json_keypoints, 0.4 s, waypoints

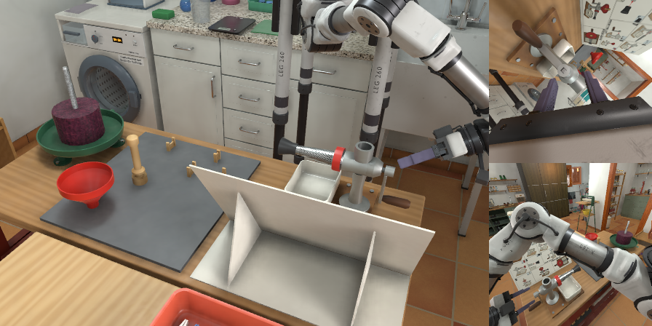R 549 290 1003, 28 -83 -48, 84 -3 55, 48. Base. Camera 1400 291 1558, -74 -34 -58, -41 91 -1
{"arm": {"points": [515.2, 389.6, 1059.8, 520.7, 290.8, 984.0, 577.3, 288.6, 1021.2]}, "base": [0.0, 0.0, 0.000]}

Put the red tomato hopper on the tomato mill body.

{"arm": {"points": [566.4, 330.4, 1145.5, 542.3, 262.0, 1045.1, 602.4, 252.9, 1055.9]}}
